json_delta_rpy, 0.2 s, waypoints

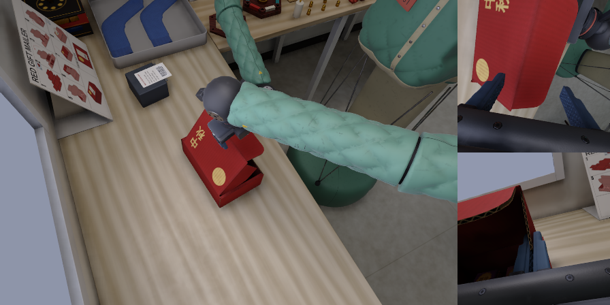R 782 -85 907, 100 1 0, 1 -100 -3, 2. L 767 55 1019, -29 -10 -95, -95 -11 30, 85. Base. Camera 1031 410 1694, -28 -41 -87, -87 49 5

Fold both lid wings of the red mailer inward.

{"right": {"position": {"x": -3.7, "y": -3.1, "z": -1.3}, "rotation": {"roll": -1.0, "pitch": -0.1, "yaw": 2.1}, "grip": 0.27}, "left": {"position": {"x": 7.5, "y": -26.2, "z": -49.2}, "rotation": {"roll": 2.8, "pitch": 4.5, "yaw": -4.4}, "grip": 0.63}}
